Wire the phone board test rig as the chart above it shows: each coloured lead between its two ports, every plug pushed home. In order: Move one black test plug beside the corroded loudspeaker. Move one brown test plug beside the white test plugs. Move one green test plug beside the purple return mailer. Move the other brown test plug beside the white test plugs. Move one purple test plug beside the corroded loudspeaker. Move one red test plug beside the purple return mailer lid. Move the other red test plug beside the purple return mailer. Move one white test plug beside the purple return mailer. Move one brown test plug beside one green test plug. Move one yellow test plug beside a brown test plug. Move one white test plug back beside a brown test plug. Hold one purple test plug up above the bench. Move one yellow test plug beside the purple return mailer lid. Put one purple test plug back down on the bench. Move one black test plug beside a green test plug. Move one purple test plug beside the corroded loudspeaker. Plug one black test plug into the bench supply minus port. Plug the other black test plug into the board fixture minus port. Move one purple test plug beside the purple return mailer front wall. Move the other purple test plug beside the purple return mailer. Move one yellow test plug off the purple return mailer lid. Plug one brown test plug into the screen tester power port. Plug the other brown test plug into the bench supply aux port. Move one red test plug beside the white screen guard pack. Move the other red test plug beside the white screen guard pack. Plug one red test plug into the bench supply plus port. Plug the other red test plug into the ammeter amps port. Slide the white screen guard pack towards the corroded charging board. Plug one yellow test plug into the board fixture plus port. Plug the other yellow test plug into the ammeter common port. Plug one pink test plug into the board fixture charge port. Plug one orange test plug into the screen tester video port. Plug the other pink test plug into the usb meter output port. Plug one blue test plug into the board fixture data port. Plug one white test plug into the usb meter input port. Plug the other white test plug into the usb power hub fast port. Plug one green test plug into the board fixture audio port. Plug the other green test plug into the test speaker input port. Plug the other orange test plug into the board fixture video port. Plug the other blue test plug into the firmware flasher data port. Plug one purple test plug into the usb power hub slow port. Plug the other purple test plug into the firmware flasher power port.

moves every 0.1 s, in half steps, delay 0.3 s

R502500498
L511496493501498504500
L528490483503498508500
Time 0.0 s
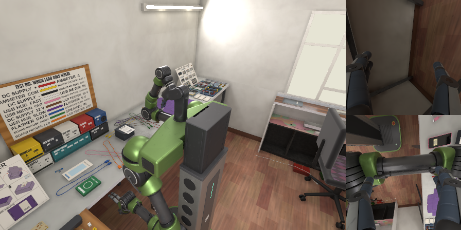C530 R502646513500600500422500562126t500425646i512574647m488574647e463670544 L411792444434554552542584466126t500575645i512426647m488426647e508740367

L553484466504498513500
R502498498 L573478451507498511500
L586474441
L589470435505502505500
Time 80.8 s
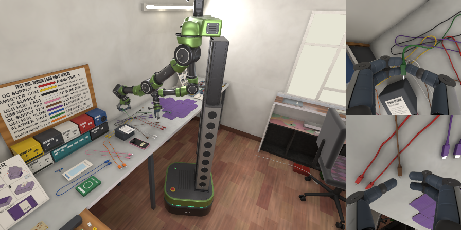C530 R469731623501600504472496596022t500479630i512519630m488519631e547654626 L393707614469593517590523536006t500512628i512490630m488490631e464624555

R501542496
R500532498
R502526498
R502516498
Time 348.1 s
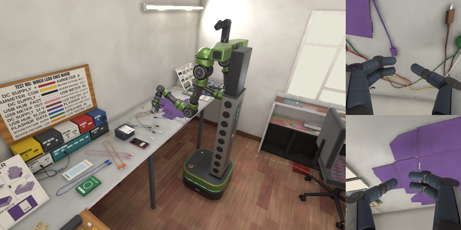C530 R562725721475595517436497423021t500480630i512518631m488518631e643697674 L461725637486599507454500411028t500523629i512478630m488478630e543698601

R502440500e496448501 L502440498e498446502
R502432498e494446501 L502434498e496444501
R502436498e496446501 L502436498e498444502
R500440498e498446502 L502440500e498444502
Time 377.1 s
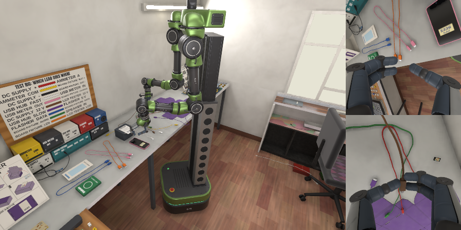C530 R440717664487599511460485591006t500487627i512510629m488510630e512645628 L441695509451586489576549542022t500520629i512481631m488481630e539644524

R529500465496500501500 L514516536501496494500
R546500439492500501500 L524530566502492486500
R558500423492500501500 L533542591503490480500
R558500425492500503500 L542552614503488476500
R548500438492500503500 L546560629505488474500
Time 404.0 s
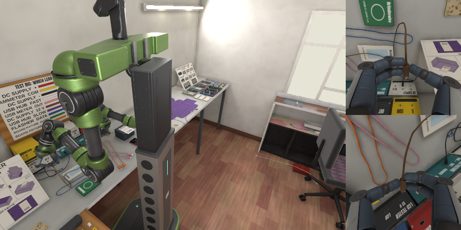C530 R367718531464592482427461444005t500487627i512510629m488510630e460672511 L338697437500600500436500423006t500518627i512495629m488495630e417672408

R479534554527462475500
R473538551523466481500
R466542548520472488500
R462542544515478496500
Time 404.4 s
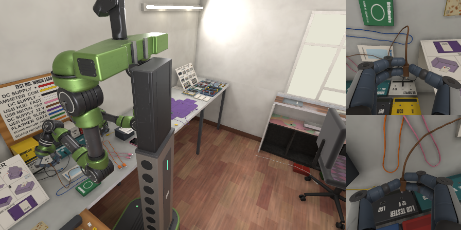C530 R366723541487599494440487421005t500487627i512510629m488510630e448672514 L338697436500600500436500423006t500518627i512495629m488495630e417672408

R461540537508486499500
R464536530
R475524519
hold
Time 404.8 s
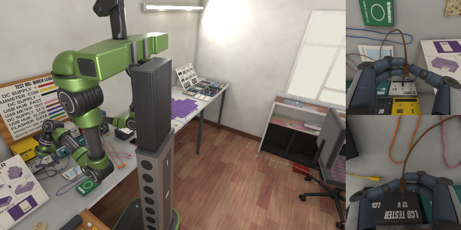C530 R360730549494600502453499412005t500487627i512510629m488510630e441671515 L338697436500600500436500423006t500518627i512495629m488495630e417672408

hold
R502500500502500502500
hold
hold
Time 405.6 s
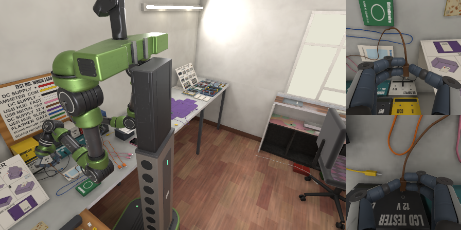C530 R356734552494600504455500411005t500487627i512510629m488510630e436671516 L338697436500600500436500423006t500518627i512495629m488495630e417672408

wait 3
R498496500
R494494501
R492492503500498500500
R492494503
R493496505
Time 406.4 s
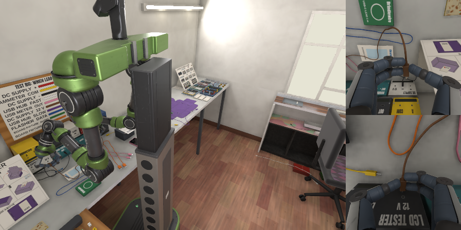C530 R356734552494600504455500411005t500487627i512510629m488510630e436671516 L337697437500600500436500423006t500518627i512495629m488495630e417672408

R493496505
R493498505
R491498505
hold
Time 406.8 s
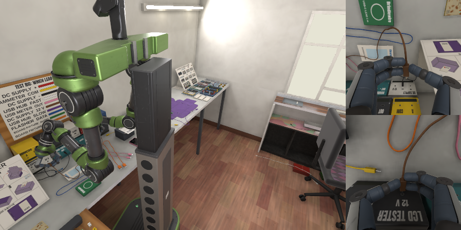C530 R354734553494600503455500411005t500487627i512510629m488510630e434670517 L337697437500600500436500423006t500518627i512495629m488495630e417672408

hold
hold
hold
hold
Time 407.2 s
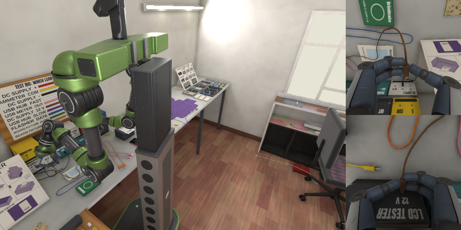C530 R353733554494600503455500411005t500487627i512510629m488510631e433670517 L337697436500600500436500423006t500518627i512495629m488495630e417672408

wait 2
R500496502t500509496i500493497m500490495
Rt500512493i500490495m500488493
R496496503
R491496505t500512493i500490495m500487493
R487496508
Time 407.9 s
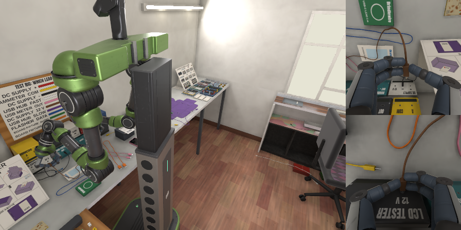C530 R353733554494600503455500411005t500488627i512509629m488510631e433670517 L337697436500600500436500423006t500518627i512495629m488495630e417672408

R485496510m500487492
R483496510
R482496512
hold
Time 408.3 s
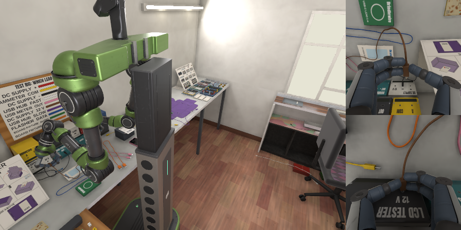C530 R353733554494600503455500411004t500489626i512509629m488510631e432670517 L337697436500600500436500423006t500518627i512495629m488495630e417672408

hold
hold
hold
R496496503
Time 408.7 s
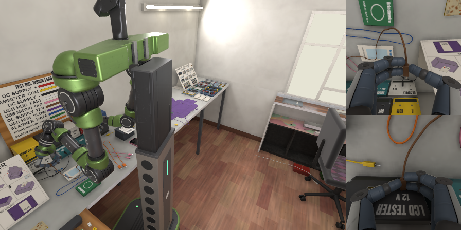C530 R351733555494600504455501411004t500489626i512509629m488510631e431669518 L338697436500600500436500423006t500518627i512495629m488495630e417672408

R500496500
hold
R500496500
hold
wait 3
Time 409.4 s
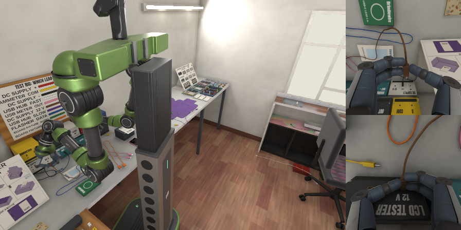C530 R351733555494600504455500411004t500489626i512509629m488510631e431669518 L337697437500600500436500423006t500518627i512495629m488495630e417672408

hold
Rt500510494i500491495m500488492 L492508513502500502500
R500496500t500503498i500498498m500496496 L478518531
Rt500495502i500506501m500505499 L458534557504502502500
Rt500493503i500509501m500508499 L441546579503502504500
Rt500492503i500509501m500508499 L429558598503502504500
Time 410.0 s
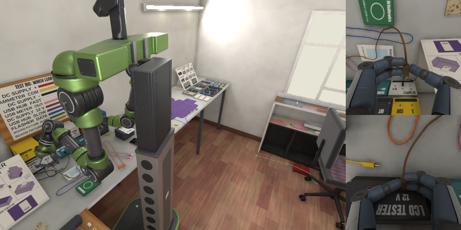C530 R352733555494600503455500411004t500488626i512509629m488510631e431669518 L337697437500600500436500423006t500518627i512495629m488495630e417672408

R504498499i500506501 L421566609505502507500
R509494495t500498500i500502500m500502500 L419574613505502507500
R518486488 L421584609505502507500
R531470480t500501500 L434596590
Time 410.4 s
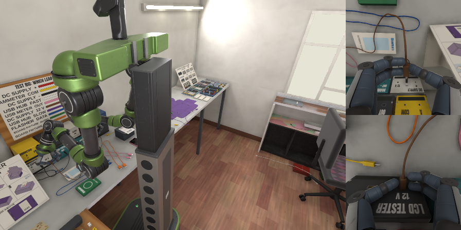C530 R351733555493600504455500411019t500481629i512517630m488517630e431669518 L327706450498600501436500423006t500518627i512495629m488495630e409672414

R545454467 L445604568503502504500
R559448445498494498500 L453594548
R570452422497488496500 L457574537
R571472402497482492500 L460554531
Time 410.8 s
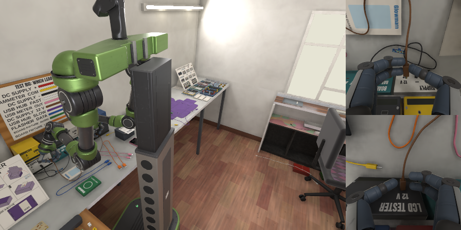C530 R354730553493600504455500411021t500480629i512518630m488519630e434670517 L314720467496600503435500424006t500518627i512495629m488495630e397669424

R566494392495476489500 L463538523
R551508404495476489500 L476524515
R538512424497480492500 L487510508
R522508454
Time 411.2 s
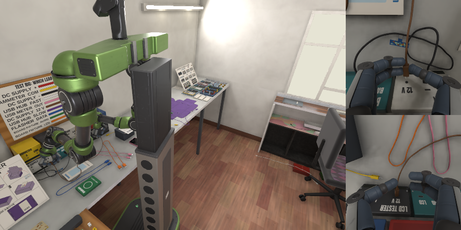C530 R365723541496600502461500408020t500481629i512518630m488518630e445672514 L307732474495600504435500424006t500518627i512495629m488495630e389665431

R513504477498494498500
hold
hold
R502498498
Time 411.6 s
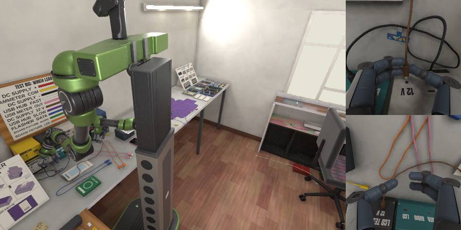C530 R371725529500600501471501404020t500481629i512518630m488518630e452672512 L305735475495600504435500424006t500518627i512495629m488495630e386663433

hold
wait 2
L498496498
L496492499
L494492499500502500500
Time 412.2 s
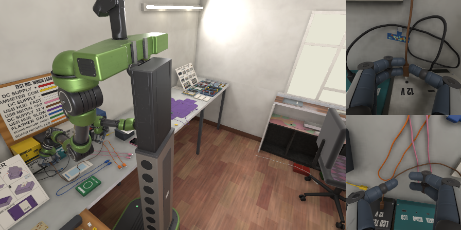C530 R371725529500600500472500404020t500481629i512518630m488518630e452672512 L305735475495600504435500424006t500518627i512495629m488495630e386663433

L494494501
L496496501
L496498503
L493498505
L491498505
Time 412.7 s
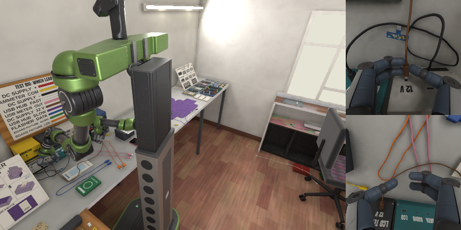C530 R371725529500600500472500404020t500481629i512518630m488518630e452672512 L304734476495600504434500425006t500518627i512495629m488495630e385663434

hold
hold
hold
hold
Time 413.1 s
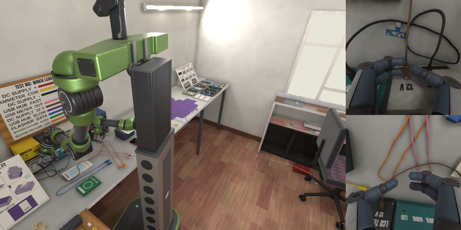C530 R371725529500600500472500404020t500481629i512518630m488518630e452672512 L302734476495600504434500425006t500518627i512495629m488494630e384662435

hold
hold
hold
L500496502t500491496i500507496m500510494
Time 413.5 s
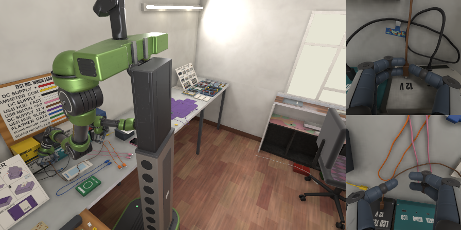C530 R371725529500600500472500404020t500481629i512518630m488518630e452672512 L302734476495600504434500425006t500517627i512495629m488494631e384662435

Lt500487493i500509494m500512492
L496494503i500510494
L491494505m500513492
L489494509
L487496510
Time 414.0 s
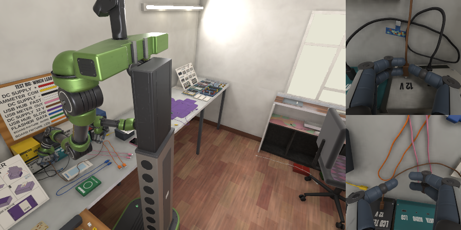C530 R371725529500600500472500404020t500481629i512518630m488518630e452672512 L302734477495600504434500425005t500517627i512495629m488495631e384662435

L484494512
L482494512
hold
L485494510
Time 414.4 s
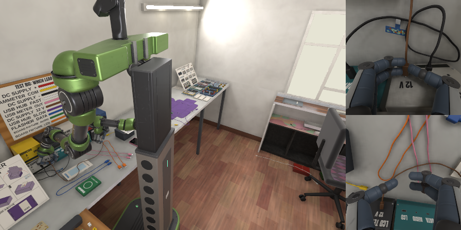C530 R371725528500600500472500404020t500481629i512518630m488518630e452672512 L301733477495600504434500425004t500516626i512495629m488494631e382661436

hold
L491494507
L496496503
L500496500
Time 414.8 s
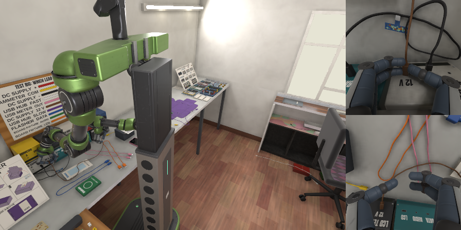C530 R371725528500600500472500404020t500481629i512518630m488518630e452672512 L300733478495600504434500425004t500516626i512495629m488494632e381660437

L502496500
hold
hold
hold
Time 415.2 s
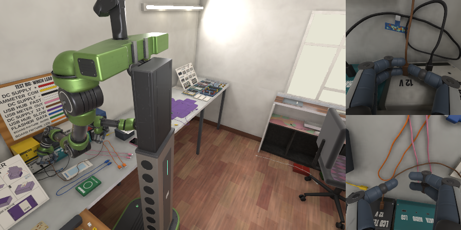C530 R371725529500600500472500404020t500481629i512518630m488518630e452672512 L300733478495600504434500425004t500516626i512495629m488494632e381661437

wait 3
Lt500490495i500508495m500511492
Lt500495499i500500498m500502496
Lt500501503i500490501m500492499
Lt500503503i500487501m500488499
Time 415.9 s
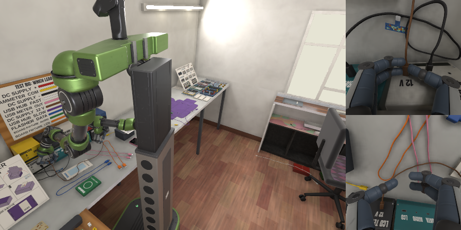C530 R371725529500600500472500404020t500481629i512518630m488518630e452672512 L300733478495600504434500425004t500516626i512495629m488494631e382661436

Lt500504503i500487501m500488499
Lt500504502i500493501m500492500
L502500498m500497500
Lt500501500
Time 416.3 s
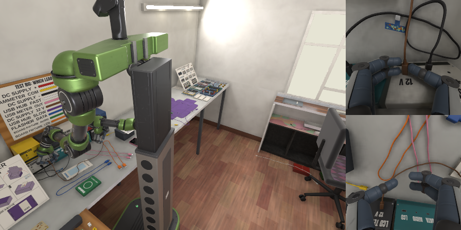C530 R371725529500600500472500404020t500481629i512518630m488518630e452672512 L300733478495600504434500425014t500517629i512486630m488486630e382661436

Lt500499500i500501500m500501500
hold
L502498498
hold
L506496497
L513490492
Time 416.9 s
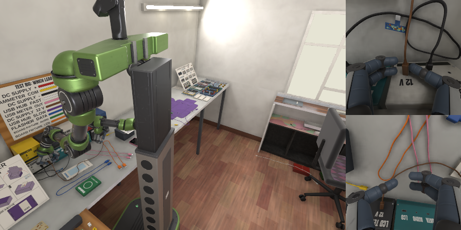C530 R371725529500600500472500404020t500481629i512518630m488518630e452672512 L300733478495600504434500425020t500519630i512482630m488482630e382661436

L524476483
L540458473
L556438469500508500500
L571418469498518498500
L581402480497538496500
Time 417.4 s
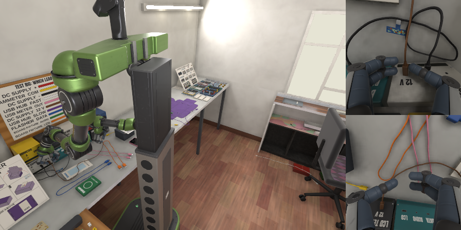C530 R371725529500600500472500404020t500481629i512518630m488518630e452672512 L302731476495600504434500425020t500519630i512482630m488482630e384662435

L588390493495558495500
L588388505493572495500
L581394510493574495500
L569412511493564495500
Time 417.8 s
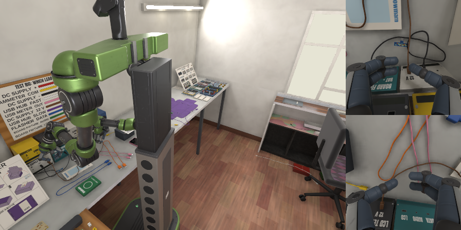C530 R371725529500600500472500404020t500481629i512518630m488518630e452672512 L313718472496600504425500434020t500519630i512482630m488482630e394667427

L551434509494550497500
L535456507496534498500
hold
hold
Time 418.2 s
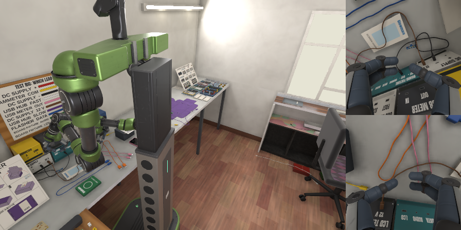C530 R371725529500600500472500404020t500481629i512518630m488518630e452672512 L326702474499600501406500467020t500519630i512482630m488482630e403670422

hold
L502498498
hold
hold
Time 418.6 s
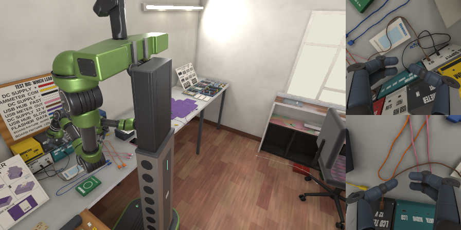C530 R371725529500600500472500404020t500481629i512518630m488518630e452672512 L329698474500600500403500477020t500519630i512482630m488482630e404671421

B495499500
B485497499
B473496498
B463494497
B454492497
L506496499 B446491497
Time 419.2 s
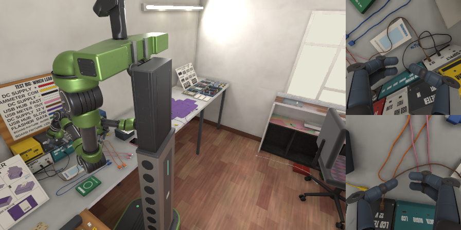C530 R372726528500600500472500404020t500481629i512518630m488518630e455672512 L330698474501600500403501477020t500519630i512482630m488482630e407671421

B439490496
B435489496
B433489496
B433489496
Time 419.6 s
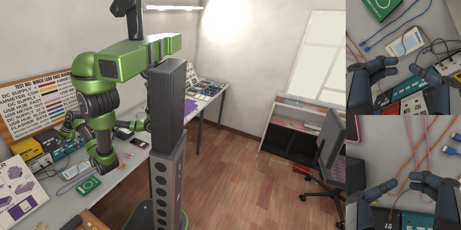C530 R393725525500600500471500404020t500481629i512518630m488518630e474672509 L350698471500600500402500478020t500519630i512482630m488482630e425671418

B434489496
B436489496
B441490496
B448491496
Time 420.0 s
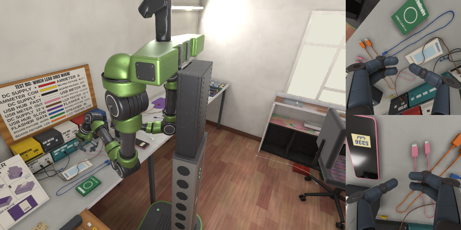C530 R421725521500600500470500405020t500481629i512518630m488518630e502672503 L378698468500600500402500479020t500519630i512482630m488482630e452671413

R498500500 B456493497
B465494498
B476496499
B487498499
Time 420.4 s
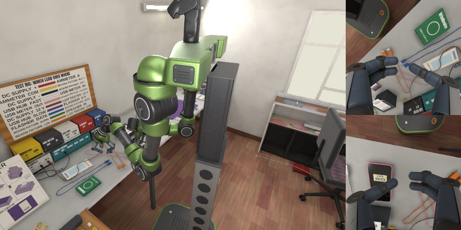C530 R448725517500600500468500405020t500481629i512518630m488518630e528672499 L404698464500600500402500481020t500519630i512482630m488482630e477671409

B496498499
B501495499
B503490499
B504484498
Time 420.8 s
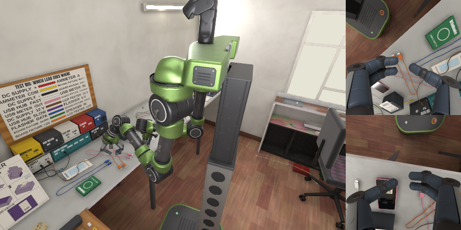C530 R459725515500600500468500405020t500481629i512518630m488518630e539672496 L415697462500600500402500481020t500519630i512482630m488482630e488671407

B504478497
B505473496
B506468495
B507463494
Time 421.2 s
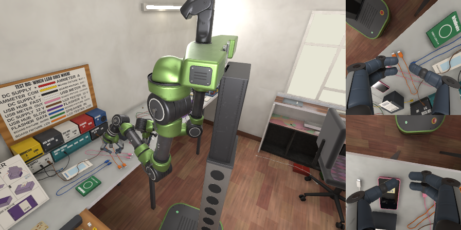C530 R459725519500600500468500405020t500481629i512518630m488518630e540672500 L414698466501600500402501481020t500519630i512482630m488482630e488671411

B508458494
B509453493
B510449492
B510445492
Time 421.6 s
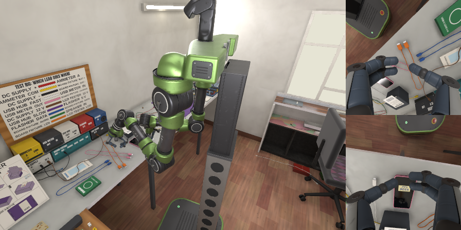C530 R463725534500600500466500406020t500481629i512518630m488518630e543672513 L418698481500600500401500483020t500519630i512482630m488482630e490671425

B511442492
B512439491
B512436490
B512433490
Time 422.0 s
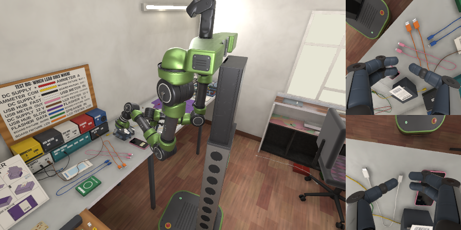C530 R469725556500600500464500407020t500481629i512518630m488518630e549672534 L423698505500600500401500485020t500519630i512482630m488482630e494671447

B513431490
B514429489
B514428489
B513427489
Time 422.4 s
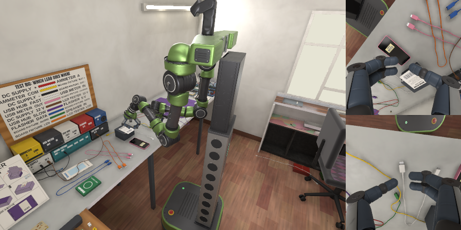C530 R478725585500600500462500408020t500481629i512518630m488518630e557672561 L430698535500600500401500488020t500519630i512482630m488482630e500671475

B513427489
B514427489
B514428489
B513429490
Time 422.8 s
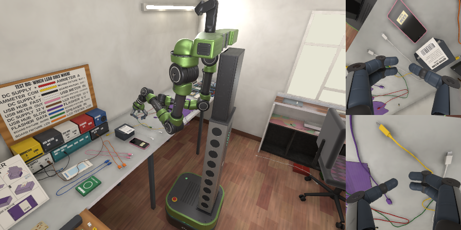C530 R489725617500600500459500409020t500481629i512518630m488518630e567672590 L440698569500600500400500491020t500519630i512482630m488482630e507671506

B513430490
B513431490
B512434490
B512437490
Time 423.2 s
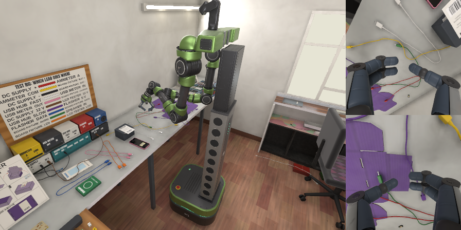C530 R501725649500600500456500410020t500481629i512518630m488518630e578672620 L450698603500600500400500494020t500519630i512482630m488482630e516671538

B512440491
B511443492
B510446492
B509450492
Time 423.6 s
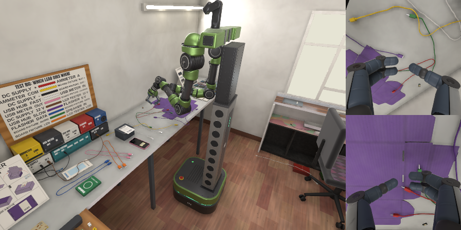C530 R513725679500600500453500412020t500481629i512518630m488518630e589672646 L461698634500600500400500497020t500519630i512482630m488482630e524671566

B508455493
B508460494
B507465495
B506470496
